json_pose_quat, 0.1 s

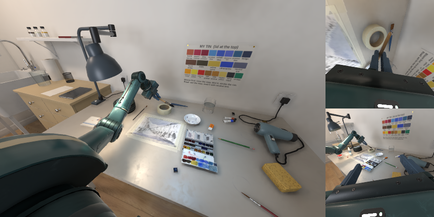R 363 -298 265, 61 79 -7, 79 -60 13, 110. L 645 428 140, 58 -18 -79, 79 -7 60, 8. Base. Head 32 33. Camera 105 48 485, 71 45 -55, 54 -84 0
{"right": {"position": [0.363, -0.298, 0.265], "rotation": [0.262, -0.634, -0.365, -0.629], "gripper": 0.110}, "left": {"position": [0.645, 0.428, 0.140], "rotation": [0.277, 0.712, 0.622, 0.169], "gripper": 0.008}, "base": [0.000, 0.000, 0.000], "head": [0.565, 0.579]}

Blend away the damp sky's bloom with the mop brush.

{"right": {"position": [0.362, -0.299, 0.265], "rotation": [0.261, -0.634, -0.365, -0.630]}, "left": {"position": [0.645, 0.428, 0.141], "rotation": [0.276, 0.713, 0.623, 0.169], "gripper": 0.000}, "base": [-0.009, 0.023, 0.125]}
